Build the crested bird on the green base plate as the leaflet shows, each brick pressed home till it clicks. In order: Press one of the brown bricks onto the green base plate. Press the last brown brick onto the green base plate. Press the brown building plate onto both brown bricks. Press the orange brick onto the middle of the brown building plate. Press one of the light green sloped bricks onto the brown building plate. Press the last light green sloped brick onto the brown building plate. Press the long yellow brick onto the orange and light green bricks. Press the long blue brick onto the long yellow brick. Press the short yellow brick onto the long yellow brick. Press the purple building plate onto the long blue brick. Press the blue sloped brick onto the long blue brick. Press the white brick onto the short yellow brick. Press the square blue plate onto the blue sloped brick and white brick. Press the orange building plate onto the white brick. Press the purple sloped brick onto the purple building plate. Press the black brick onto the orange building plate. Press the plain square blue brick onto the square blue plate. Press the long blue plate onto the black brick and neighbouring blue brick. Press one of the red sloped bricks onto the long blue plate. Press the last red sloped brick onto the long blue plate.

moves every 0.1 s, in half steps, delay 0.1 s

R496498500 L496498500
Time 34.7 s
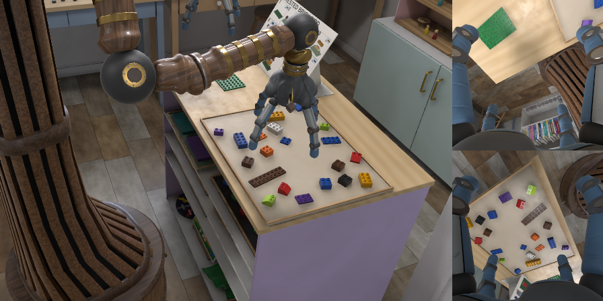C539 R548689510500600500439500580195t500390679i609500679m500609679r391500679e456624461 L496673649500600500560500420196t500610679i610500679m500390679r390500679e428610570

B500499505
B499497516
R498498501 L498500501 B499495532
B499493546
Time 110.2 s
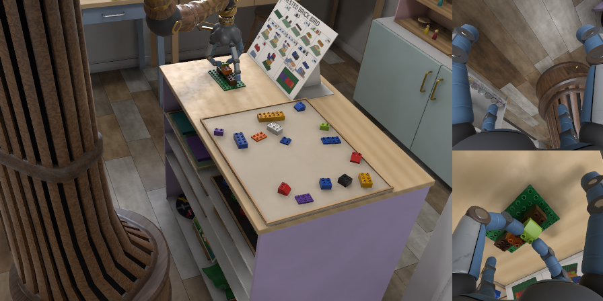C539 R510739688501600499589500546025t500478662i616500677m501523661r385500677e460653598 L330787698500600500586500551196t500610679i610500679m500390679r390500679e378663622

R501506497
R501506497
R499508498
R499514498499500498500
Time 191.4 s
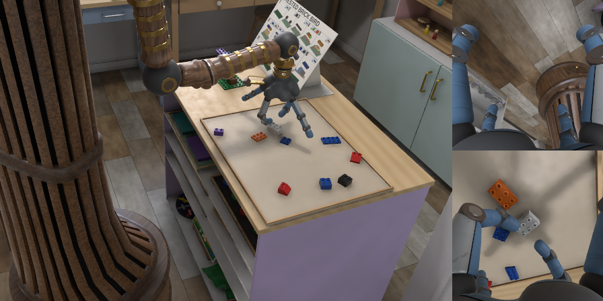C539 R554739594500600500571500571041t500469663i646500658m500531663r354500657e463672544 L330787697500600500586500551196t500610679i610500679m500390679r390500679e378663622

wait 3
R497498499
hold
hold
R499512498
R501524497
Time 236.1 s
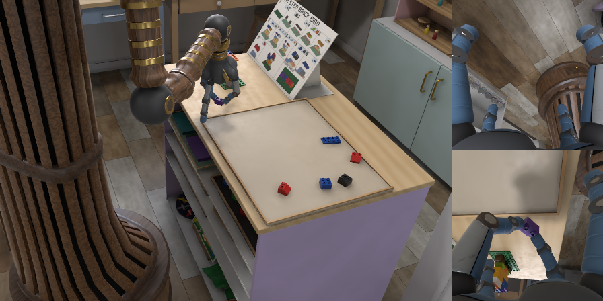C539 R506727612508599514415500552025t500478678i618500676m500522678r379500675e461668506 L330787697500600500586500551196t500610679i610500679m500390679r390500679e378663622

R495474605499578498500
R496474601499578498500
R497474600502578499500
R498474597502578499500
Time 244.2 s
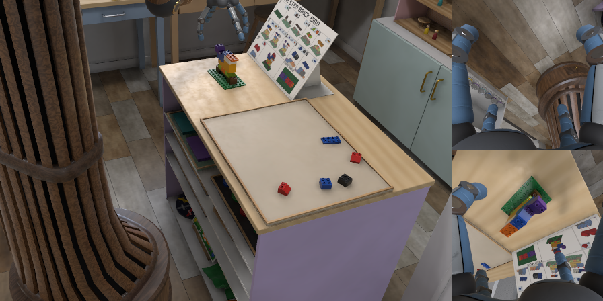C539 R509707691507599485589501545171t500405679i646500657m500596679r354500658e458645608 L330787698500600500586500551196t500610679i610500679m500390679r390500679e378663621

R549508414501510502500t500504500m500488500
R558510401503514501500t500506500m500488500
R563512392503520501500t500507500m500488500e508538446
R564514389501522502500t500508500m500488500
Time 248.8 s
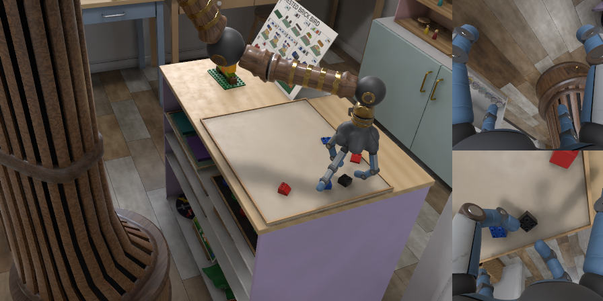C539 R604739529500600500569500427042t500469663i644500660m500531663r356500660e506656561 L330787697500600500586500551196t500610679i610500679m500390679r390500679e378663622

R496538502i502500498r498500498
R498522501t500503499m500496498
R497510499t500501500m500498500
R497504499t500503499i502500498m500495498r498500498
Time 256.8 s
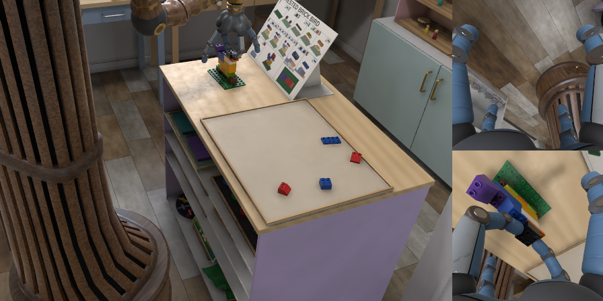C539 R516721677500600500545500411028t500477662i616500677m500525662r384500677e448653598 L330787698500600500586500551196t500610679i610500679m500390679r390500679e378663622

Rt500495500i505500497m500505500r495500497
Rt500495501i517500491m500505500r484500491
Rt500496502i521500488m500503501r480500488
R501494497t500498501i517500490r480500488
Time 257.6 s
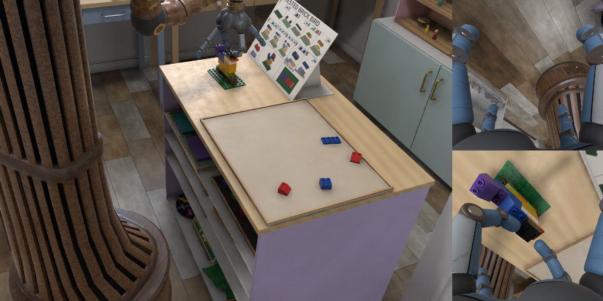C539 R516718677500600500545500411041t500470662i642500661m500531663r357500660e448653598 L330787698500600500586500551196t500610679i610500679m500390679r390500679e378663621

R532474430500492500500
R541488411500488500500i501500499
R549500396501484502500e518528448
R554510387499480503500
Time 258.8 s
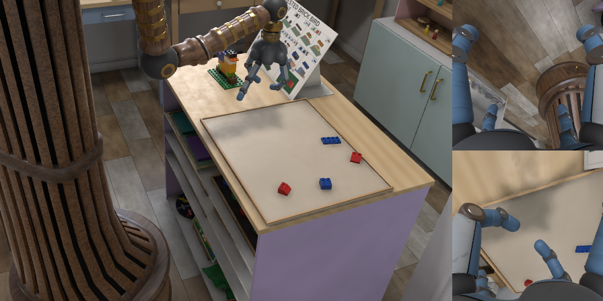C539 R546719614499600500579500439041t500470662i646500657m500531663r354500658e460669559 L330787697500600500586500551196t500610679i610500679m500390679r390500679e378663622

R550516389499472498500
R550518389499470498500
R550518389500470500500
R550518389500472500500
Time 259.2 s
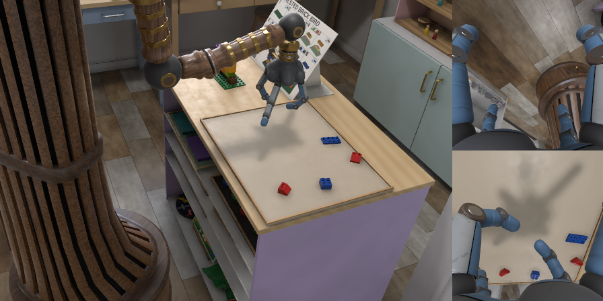C539 R558723590500600500591500459041t500470662i646500657m500531663r354500658e463671550 L330787697500600500586500551196t500610679i610500679m500390679r390500679e378663622

R550516389499472498500
R550516389499474498500e522494523
R551516391499476498500
R549516392497476499500
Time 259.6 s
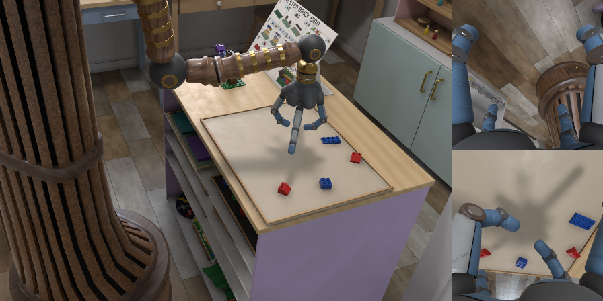C539 R569728565499600501598501480041t500470662i646500657m500531663r354500658e467670551 L330787697500600500586500551196t500610679i610500679m500390679r390500679e378663622

R550516393497478497500
R548516399498482496500e555484528
R543516408498484496500e557482524
R537516422497488497500
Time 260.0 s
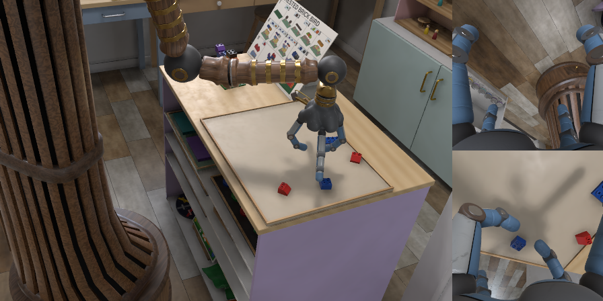C539 R582732539499600501600501499041t500470662i646500657m500531663r354500658e482666559 L330787697500600500586500551196t500610679i610500679m500390679r390500679e378663622

R530516436497492499500
R524514452497494499500
R516514468
R509512481
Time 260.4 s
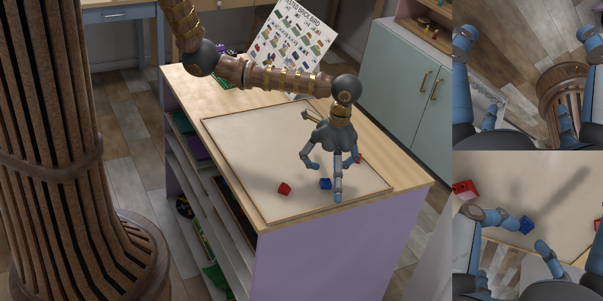C539 R587736526499600501600501505041t500470662i646500657m500531663r354500658e490664559 L330787697500600500586500551196t500610679i610500679m500390679r390500679e378663622

R503508492
R499504498
hold
hold
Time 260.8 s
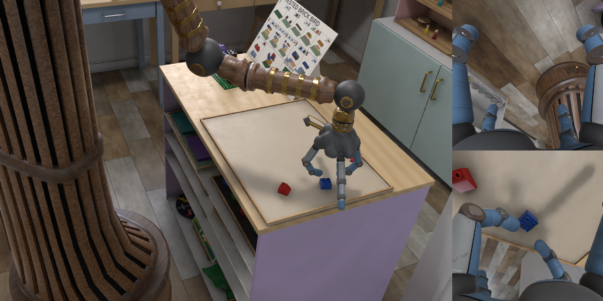C539 R589739524499600500600501505041t500470662i646500657m500531663r354500658e491663558 L330787697500600500586500551196t500610679i610500679m500390679r390500679e378663622

hold
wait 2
R496498502
hold
R496498500
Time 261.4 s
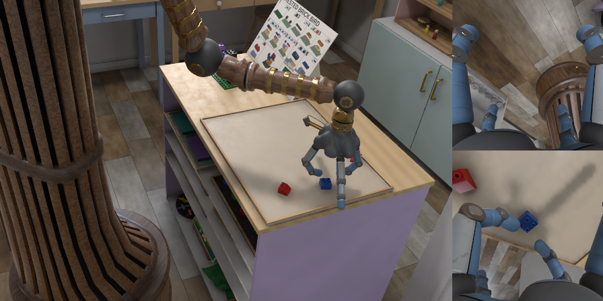C539 R589739524499600500600501505041t500470662i646500657m500531663r354500658e491663558 L330787697500600500586500551196t500610679i610500679m500390679r390500679e378663622

hold
hold
R496510500
R496526500
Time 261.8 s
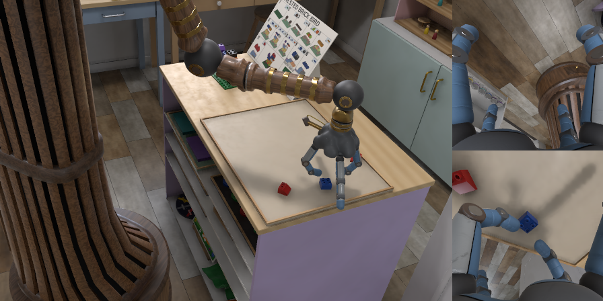C539 R589739524499600500600501505041t500470662i646500657m500531663r354500658e491663558 L330787697500600500586500551196t500610679i610500679m500390679r390500679e378663622

R496532500
R497530499
R497522499t500502499i499500501m500496498r501500501
R497512499t500501500i501500500m500498500r499500500
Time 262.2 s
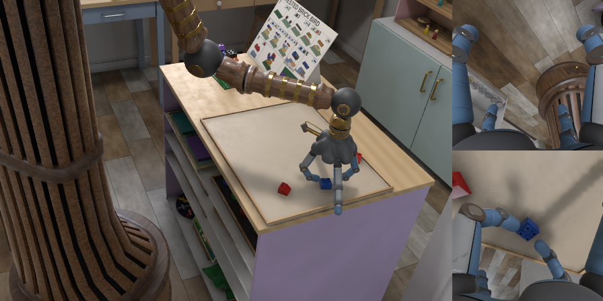C539 R588746524499600500600501505041t500470662i646500657m500531663r354500658e491664557 L330787697500600500586500551196t500610679i610500679m500390679r390500679e378663622

R497504499t500503499i498500502m500495498r502500502
Rt500499501i499500500m500501501r500500499
Rt500500501i499500500m500501501
Ri504500496r496500496
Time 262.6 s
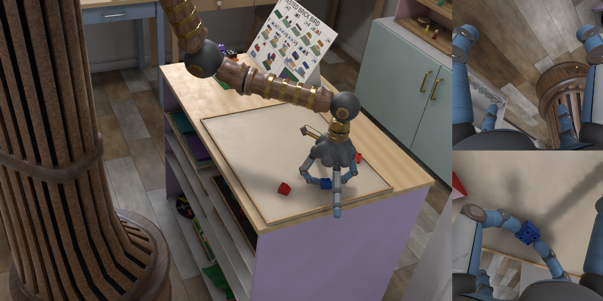C539 R588748524499600500600501505037t500471662i642500661m500528662r357500661e491664557 L330787697500600500586500551196t500610679i610500679m500390679r390500679e378663622

Rt500502500i505500496m500498500r496500496
R500496500501498497500t500508500m500492500
Rt500509500m500491500
R497498499500500500500t500504498i500500499m500494497r497500497
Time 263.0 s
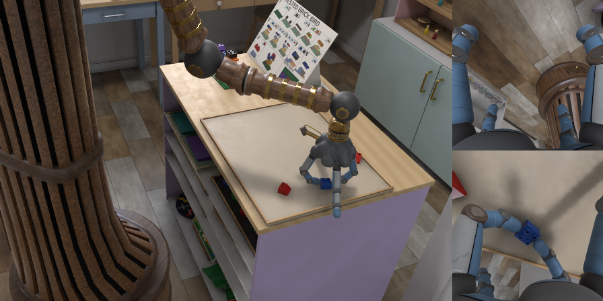C539 R588747524500600500600500505033t500474663i645500659m500526663r358500661e490664557 L330787697500600500586500551196t500610679i610500679m500390679r390500679e378663622

Rt500508493i496500503m500486489r500500499
Rt500513488i492500506m500478481r503500502
Rt500515489i492500506m500478483r505500504
R497492499i492500506m500478484r504500503
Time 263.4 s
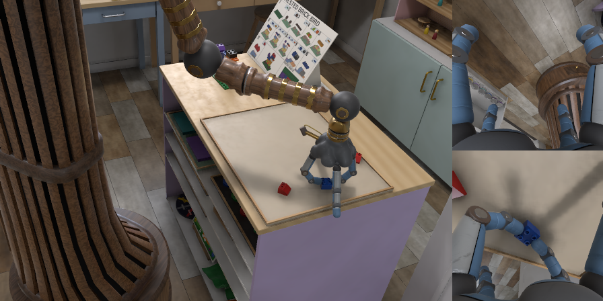C539 R588748524500600500600500505025t500477662i642500661m500523661r363500665e490664557 L330787697500600500586500551196t500610679i610500679m500390679r390500679e378663622

R497486499i492500506r503500502
R496478502i492500505r502500501
R493472510i492500505r501500500
R487464524i492500505r499500499
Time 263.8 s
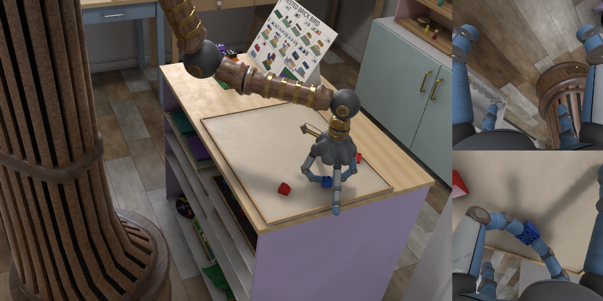C539 R588745524500600500600500505025t500478662i632500668m500523662r372500672e490664557 L330787697500600500586500551196t500610679i610500679m500390679r390500679e378663622

R480458538500498500500i492500505
R471458557500496500500i492500504
R461460573501496502500i491500504
R453462590501496502500e447514494
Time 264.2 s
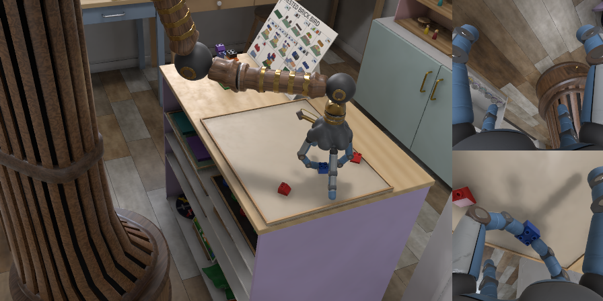C539 R584737533501600499600499507025t500478662i622500674m500523662r376500674e483666557 L330787697500600500586500551196t500610679i610500679m500390679r390500679e378663622

R449466600503494501500e446514487
R448472607503492501500
R446474608501492502500
R446476608501492502500
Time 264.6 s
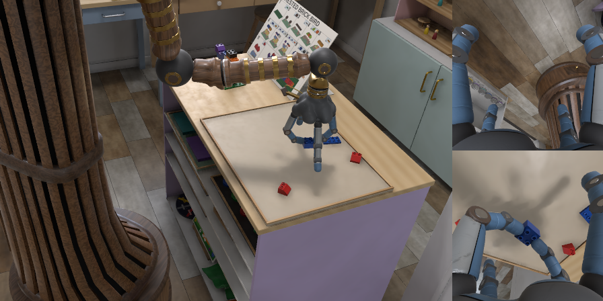C539 R573728557501600499599499512025t500478662i616500676m500523662r376500674e468670550 L330787697500600500586500551196t500610679i610500679m500390679r390500679e378663622

R446476608503490503500
R446476608503490503500
R448476607503490501500
R448476607501490502500
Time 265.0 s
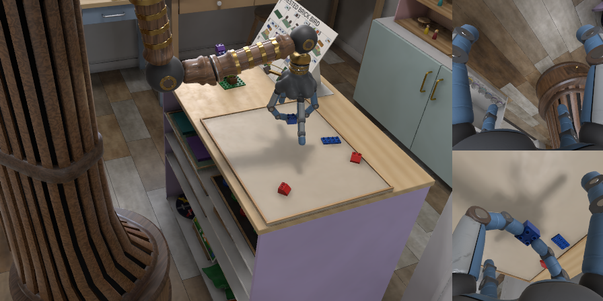C539 R563724578501600499598499518025t500478662i616500676m500523662r376500674e464671547 L330787697500600500586500551196t500610679i610500679m500390679r390500679e378663622

R446474608501490502500
R447474610503490501500
R448474607503490501500
R447476606501490502500
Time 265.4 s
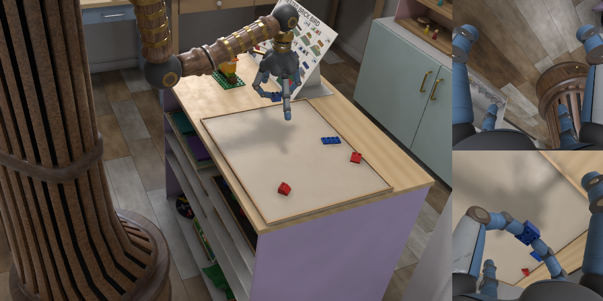C539 R551718603501600500597499525025t500478662i616500676m500523662r376500674e463671552 L330787697500600500586500551196t500610679i610500679m500390679r390500679e378663622

R448474607501490502500e489488567
R448474607501490502500e486484570
R448474607501490502500e487482568
R449474605503490501500e487480568
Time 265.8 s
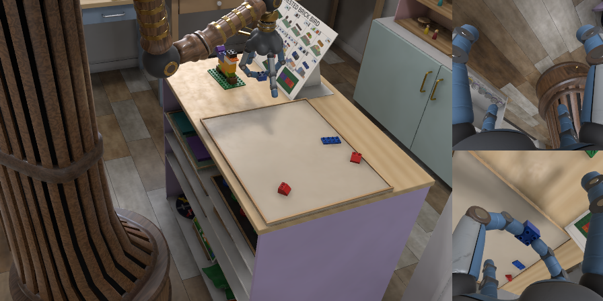C539 R540713627500600500595500533025t500478662i616500676m500523662r376500674e460668564 L330787697500600500586500551196t500610679i610500679m500390679r390500679e378663622

R449474605502492499500
R447474606500492500500
R449476605500492500500
R449478605502492499500
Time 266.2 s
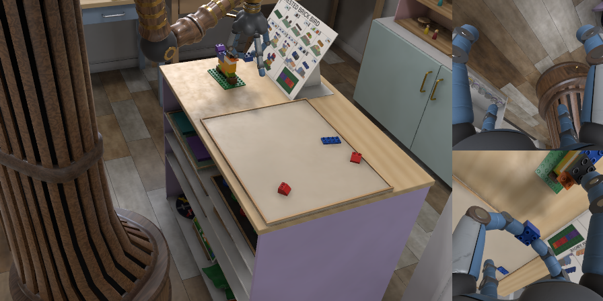C539 R528708651500600500592500539025t500478662i616500676m500523662r376500674e457663579 L330787697500600500586500551196t500610679i610500679m500390679r390500679e378663622

R449484605502492499500
R454494596
R460504582503496501500
R470518560503496501500
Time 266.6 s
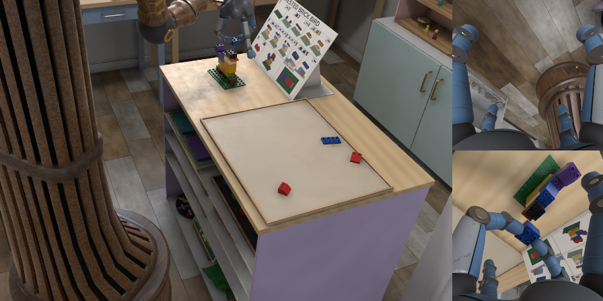C539 R517705674500600499590500543025t500478662i616500676m500523662r376500674e455656594 L330787698500600500586500551196t500610679i610500679m500390679r390500679e378663621

R481530540
R491534519502498499500
R496528506
R499518498
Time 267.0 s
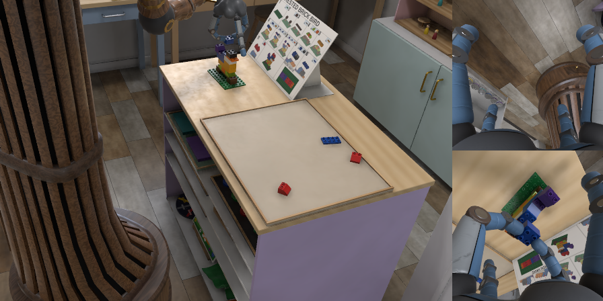C539 R512711685500600499589500545025t500478662i616500676m500523662r376500674e454653599 L330787698500600500586500551196t500610679i610500679m500390679r390500679e378663621

R500510496
hold
hold
hold
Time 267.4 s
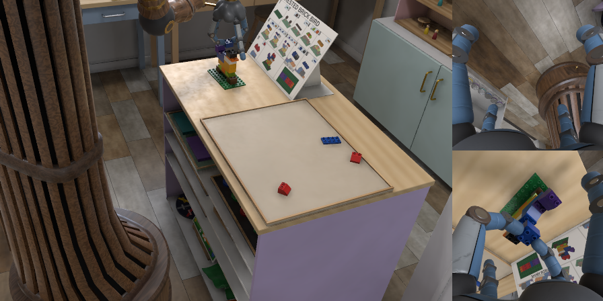C539 R512714685500600500589500546025t500478662i616500676m500523662r376500674e454653598 L330787697500600500586500551196t500610679i610500679m500390679r390500679e378663621

hold
hold
R502500495
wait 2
R501498497
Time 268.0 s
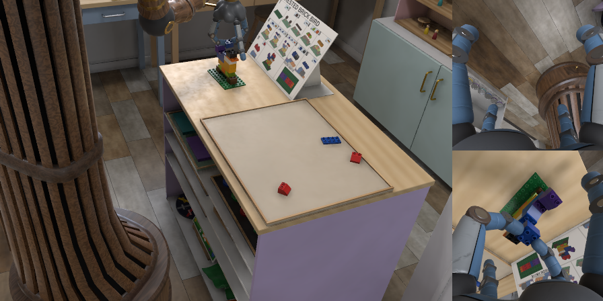C539 R512714685500600500589500546025t500478662i616500676m500523662r376500674e454653598 L330787698500600500586500551196t500610679i610500679m500390679r390500679e378663622

hold
R501500497
R501510497
R501522497
R500522496
R500514496
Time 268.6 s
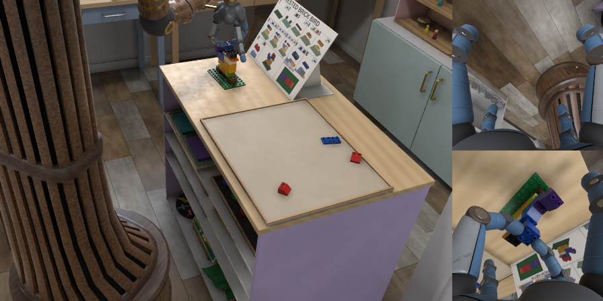C539 R512717685500600500589500546025t500478662i616500676m500523662r376500674e455653598 L330787698500600500586500551196t500610679i610500679m500390679r390500679e378663621

R500510496
R500508496
R500506496
R501506497
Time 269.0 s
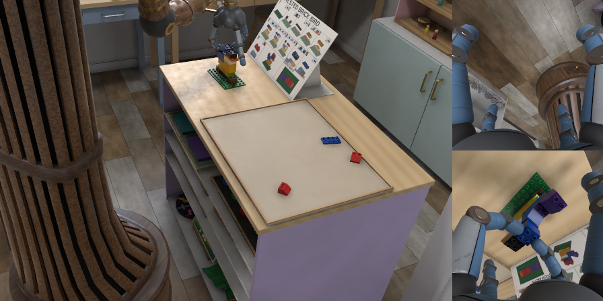C539 R512720685500600500589500546025t500478662i616500676m500523662r376500674e455654597 L330787698500600500586500551196t500610679i610500679m500390679r390500679e378663621

R501510497
R501512497
R501514497
R501516497
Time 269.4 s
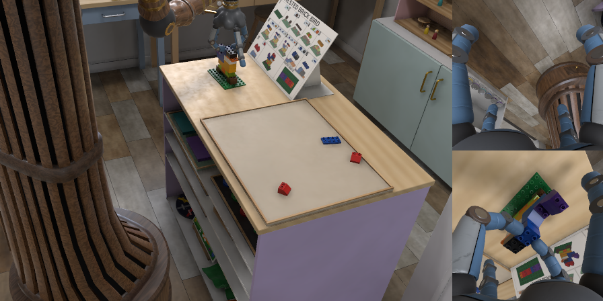C539 R512721685500600500589500546025t500478661i616500676m500523661r376500674e455654597 L330787697500600500586500551196t500610679i610500679m500390679r390500679e378663622

R501514497
R501514497
hold
hold
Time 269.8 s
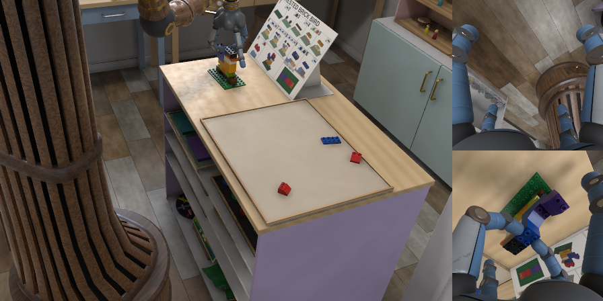C539 R512722685500600500589500546026t500477661i616500676m500523661r376500674e455654597 L330787697500600500586500551196t500610679i610500679m500390679r390500679e378663622

R501508497t500508495m500488493r497500498
R500502496t500501500m500499500r499500500e497494508
R500498496t500499500m500501500e497494508
R501496497t500498500m500502500e501496506
Rt500498500m500502500
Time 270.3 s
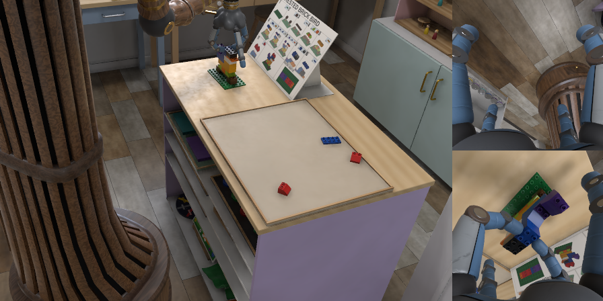C539 R512721685500600500589500546028t500476661i616500676m500524661r376500674e454653598 L330787698500600500586500551196t500610679i610500679m500390679r390500679e378663622

Rt500497500i502500499m500503500
Rt500495500i505500498m500504500r497500498
Rt500497500i510500495r493500496
R498496496t500498501i518500490m500503501r487500491
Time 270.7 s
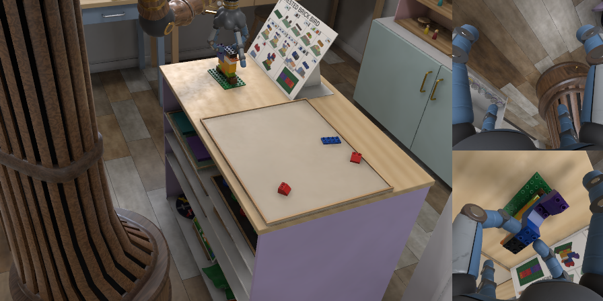C539 R513721685500600500589500546036t500471661i619500675m500527661r374500673e454654598 L330787698500600500586500551196t500610679i610500679m500390679r390500679e378663622

R498486496t500499501i520500488m500502501r488500491
R501474497i517500488m500502501r487500490
R501458497500498500500t500499501i511500492r490500492
R504444494500496500500i506500495r493500494
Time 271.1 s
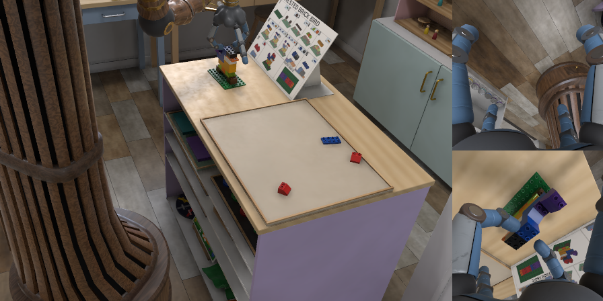C539 R512717684500600500589500546040t500470662i640500662m500530662r359500662e454654598 L330787698500600500586500551196t500610679i610500679m500390679r390500679e378663622

R519434478500492500500i504500497
R537434457498486501500
R559460431499480503500r497500497
R576490410499474503500
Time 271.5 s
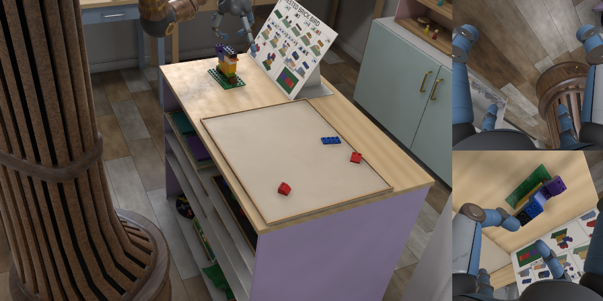C539 R518703678500600500584500554041t500470663i645500658m500530662r357500660e455654597 L330787698500600500586500551196t500610679i610500679m500390679r390500679e378663622

R586514399498470501500i501500499
R584526400500468500500i501500499
R581532403500466500500e530518460
R582532405499466498500e529514467
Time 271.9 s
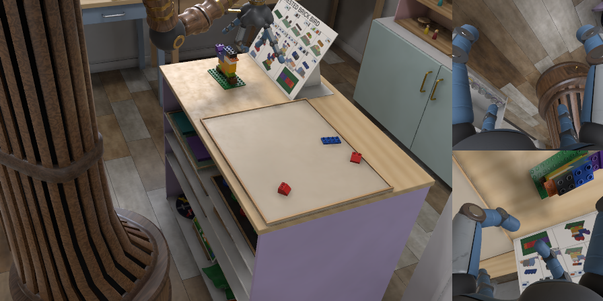C539 R536707657499600501569500572041t500470663i645500659m500530662r356500660e463659587 L330787697500600500586500551196t500610679i610500679m500390679r390500679e378663622

R580532406499464498500
R579532404499462498500i502500498
R581532403499462498500
R582532405500462500500
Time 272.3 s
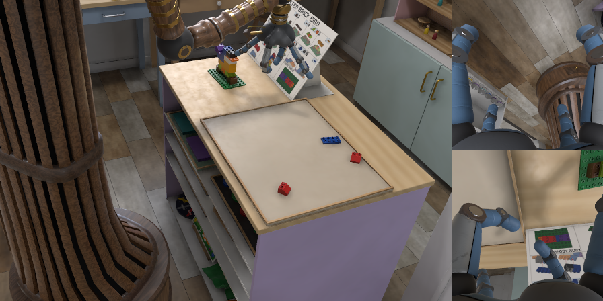C539 R554714637500600500546500589041t500470663i644500659m500530662r356500660e470663578 L330787697500600500586500551196t500610679i610500679m500390679r390500679e378663622

R580532406500462500500
R578532407499464498500
R578532407498464496500
R580530406501466497500
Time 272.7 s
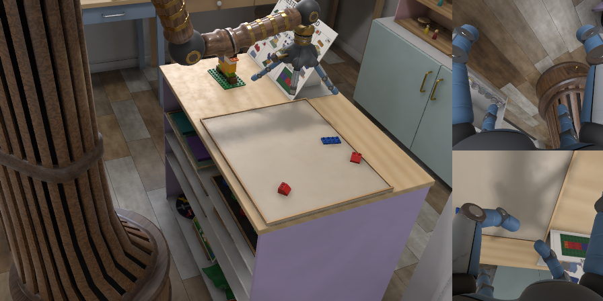C539 R573722616499600500518500598041t500470663i644500659m500530662r356500660e478663573 L330787697500600500586500551196t500610679i610500679m500390679r390500679e378663622

R580530406501470497500e546488494
R578532407499472498500e547486496
R570530417498476496500e548484495
R560528429498482496500
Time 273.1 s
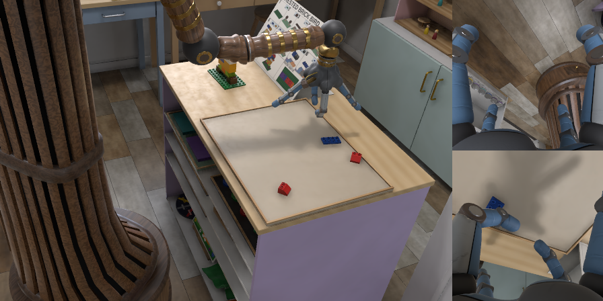C539 R592731593499600500492500600041t500470663i644500659m500530662r356500660e491660570 L330787697500600500586500551196t500610679i610500679m500390679r390500679e378663622

R549524443498486496500
R536524455499490498500
R526520470
R516516482499498498500
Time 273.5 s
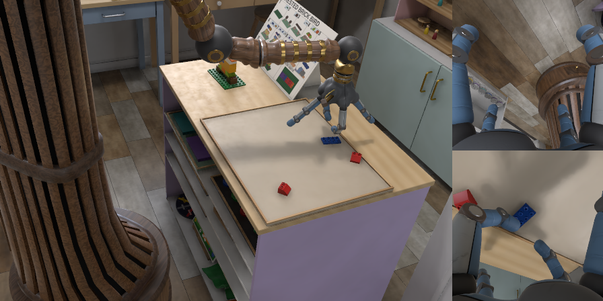C539 R601736583499600500484500599041t500470663i644500659m500530662r356500660e498657568 L330787697500600500586500551196t500610679i610500679m500390679r390500679e378663622

R507510490
R501506497
hold
hold
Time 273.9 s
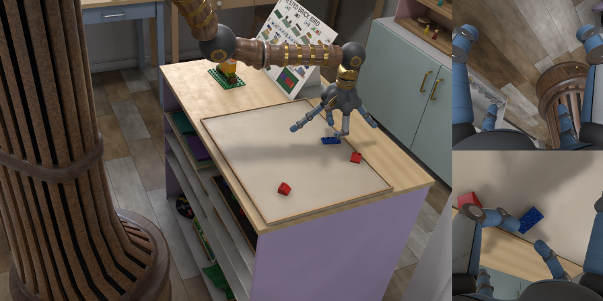C539 R603739582499600500484500599041t500470663i644500659m500530662r356500660e500656568 L330787697500600500586500551196t500610679i610500679m500390679r390500679e378663622

hold
R497498499
hold
R496498500
hold
R496496500
